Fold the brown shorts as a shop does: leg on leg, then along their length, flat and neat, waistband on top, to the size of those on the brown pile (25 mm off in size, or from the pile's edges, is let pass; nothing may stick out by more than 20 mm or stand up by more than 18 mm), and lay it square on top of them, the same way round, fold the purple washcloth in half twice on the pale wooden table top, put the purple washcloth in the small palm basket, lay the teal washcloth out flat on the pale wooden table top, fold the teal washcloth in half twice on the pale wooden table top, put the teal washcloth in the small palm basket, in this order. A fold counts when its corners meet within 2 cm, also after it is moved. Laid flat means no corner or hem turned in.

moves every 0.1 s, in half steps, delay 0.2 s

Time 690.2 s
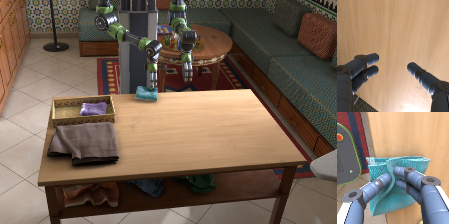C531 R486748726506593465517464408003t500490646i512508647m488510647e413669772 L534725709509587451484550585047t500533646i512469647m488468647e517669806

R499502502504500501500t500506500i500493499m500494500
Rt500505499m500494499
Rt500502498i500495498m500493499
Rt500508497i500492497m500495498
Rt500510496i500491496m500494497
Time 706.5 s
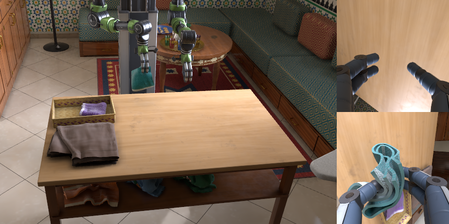C531 R474713704512576436514435425011t500487645i512515646m488514646e402669780 L534725709509587451484550585047t500533646i512469647m488468647e517669806

hold
hold
hold
hold
hold
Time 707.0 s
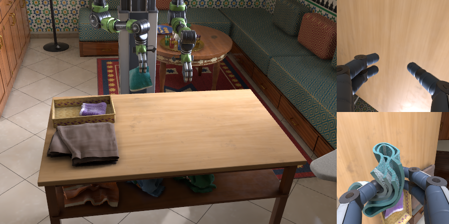C531 R472712702512579439515438423011t500486645i512515646m488514646e404669780 L534725709509587451484550585047t500533646i512469647m488468647e517669806

hold
hold
hold
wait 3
R491500496
R482498490
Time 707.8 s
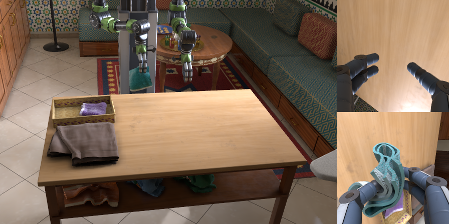C531 R472712702512578439515438423011t500486645i512515646m488514646e404669780 L534725709509587451484550585047t500533646i512469647m488468647e517669806

R474496484
R473496483497500500500
R469496481
R469494481
R468494480499498502500
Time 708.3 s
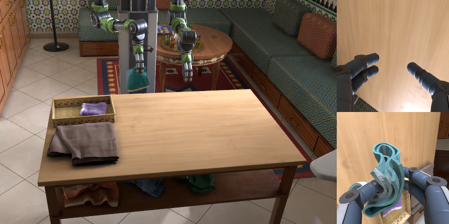C531 R468711699512578439515438423011t500486645i512515646m488514646e404669781 L534725709509587451484550585047t500533646i512469647m488468647e517669806

R465494480
R463496479499498502500
R460496477
R458494476498498503500
R458494476
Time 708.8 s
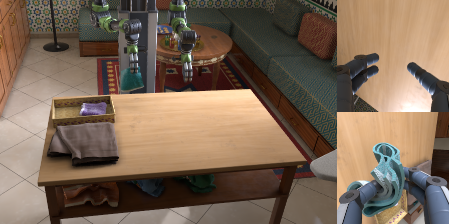C531 R461710694512578438516437424011t500487645i512515646m488514646e404669782 L534725709509587451484550585047t500533646i512469647m488468647e517669806

R457494475498498503500
R454494475
R452494474500498503500
R450494474500496503500
R448496473499496504500
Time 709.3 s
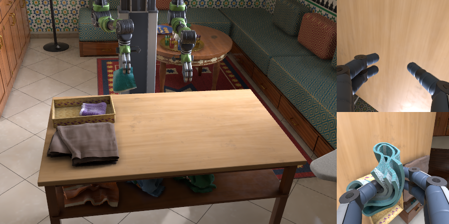C531 R451708688512577438518437425011t500487645i512515646m488514646e405669784 L534725709509587451484550585047t500533646i512469647m488468647e517669806

R447496475499496504500
R445496474501496506500
R444498475501494506500
R442498474503494507500
R440498475501494508500
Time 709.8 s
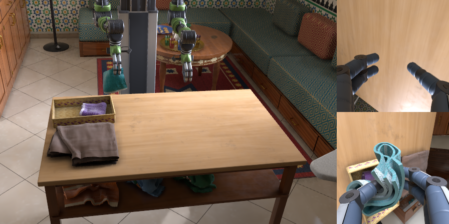C531 R438707681512578439523438425011t500487645i512515646m488514646e407669783 L534725709509587451484550585047t500533646i512469647m488468647e517669806

R438498476501492508500
R437500478503490510500
R436500477503490510500
R434500478503490510500
R433502480505490511500
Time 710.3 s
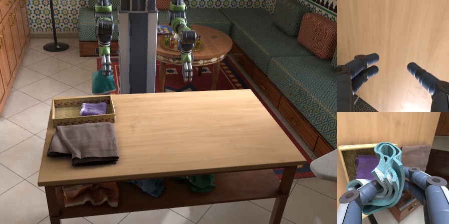C531 R424706675511580441532441426011t500487645i512515646m488514646e410669779 L534725709509587451484550585047t500533646i512469647m488468647e517669806

R433500480505488511500
R433500480505484513500
R433500480506482516500
R433498480506480519500
R433498480507478522500
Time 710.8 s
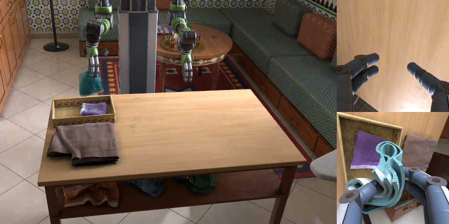C531 R409706670511583445544447428011t500487645i512515646m488514646e411669774 L534725709509587451484550585047t500533646i512469647m488468647e517669806

R433498480508474523500
R434498483510472524500
R437496482510472524500
R437494482510472524500
R437494482511472522500
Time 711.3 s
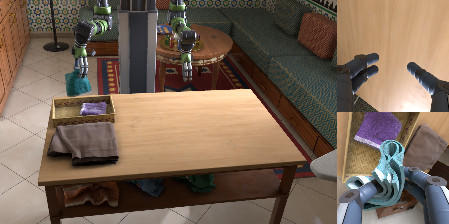C531 R394706666507588452565460436011t500487645i512515646m488514646e410669766 L534725709509587451484550585047t500533646i512469647m488468647e517669806

R437494482511472522500
R438496484513470524500
R441496483513470526500
R443498484513470526500
R443500484513470526500
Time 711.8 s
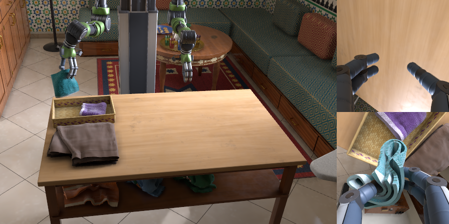C531 R381705662502592460582476448011t500487645i512515646m488514646e408668758 L534725709509587451484550585047t500533646i512469647m488468647e517669806

R443502484515468528500
R443504484515468528500
R444506485515470528500
R444510485516472526500
R444512485514474525500
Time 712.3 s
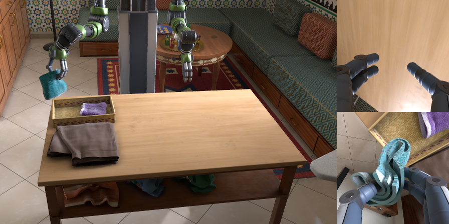C531 R366705657490595471596502472011t500487645i512515646m488514646e406667752 L534725709509587451484550585047t500533646i512469647m488468647e517669806

R449514486514476522500
R466510493509484516500
R484504499504492508500
hold
hold
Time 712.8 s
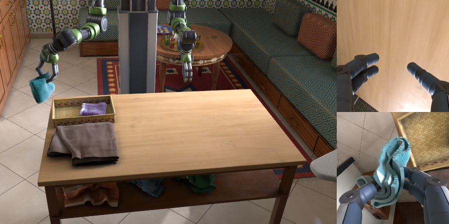C531 R355707654479595479598519490011t500487645i512515646m488514646e405666748 L534725709509587451484550585047t500533646i512469647m488468647e517669806

hold
hold
hold
hold
R502500501
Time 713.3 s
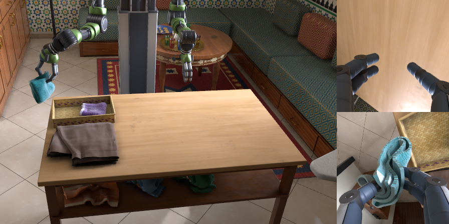C531 R355707655478595479598520490011t500487645i512515646m488514646e405666748 L534725709509587451484550585047t500533646i512469647m488468647e517669806

hold
hold
hold
hold
R482508497506492509500
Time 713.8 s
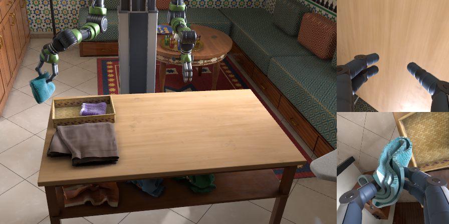C531 R355707654478595479598520490011t500487645i512515646m488514646e405666748 L534725709509587451484550585047t500533646i512469647m488468647e517669806

R467516494511484515500
R470514494511486515500
hold
hold
hold
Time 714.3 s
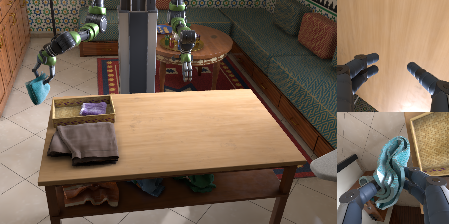C531 R350709653473595483596527498011t500487645i512515646m488514646e404665747 L534725709509587451484550585047t500533646i512469647m488468647e517669806

hold
hold
hold
hold
hold
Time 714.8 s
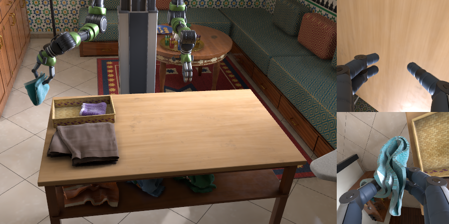C531 R350709653472595483596528499011t500487645i512515646m488514646e404665747 L534725709509587451484550585047t500533646i512469647m488468647e517669806

hold
hold
hold
hold
hold
